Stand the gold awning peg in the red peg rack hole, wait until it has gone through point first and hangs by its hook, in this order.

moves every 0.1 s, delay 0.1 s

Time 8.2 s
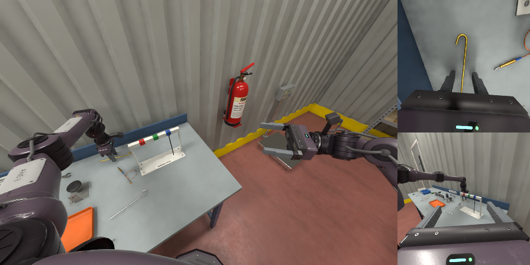C543 R553577329403507524524501597110e624587234 L377663368500600500533500406040e401572302

hold
hold
L501500498500500500460
hold
hold
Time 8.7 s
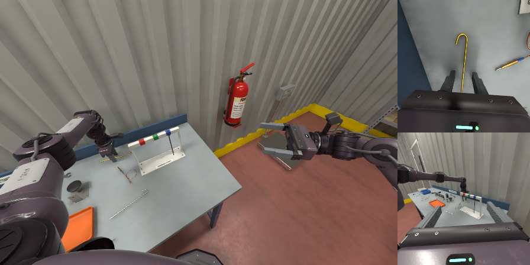C543 R553577329403507524524501597110e624587235 L376663369500600500533500406040e401572303

hold
hold
hold
hold
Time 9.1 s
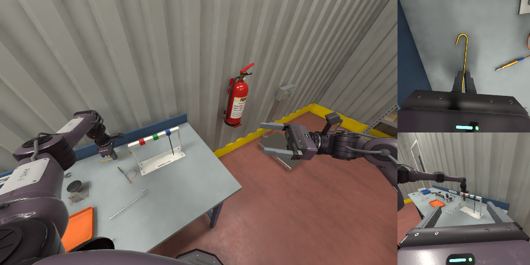C543 R553577329403507524524501597110e624587235 L376663369500600500533500406004e401572303

hold
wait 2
L501492498
L501483498501500499500
L503470498502500495500
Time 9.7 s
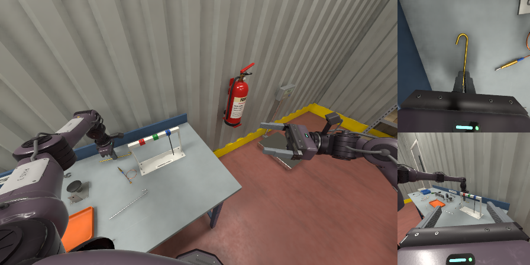C543 R553577329403507524524501597110e624587234 L377662368500600500533500406004e399570301

L506461497503500491500
L509459497504500487500e488479492
L512461497505500483500e490479492
L514460497506500482500e490484491
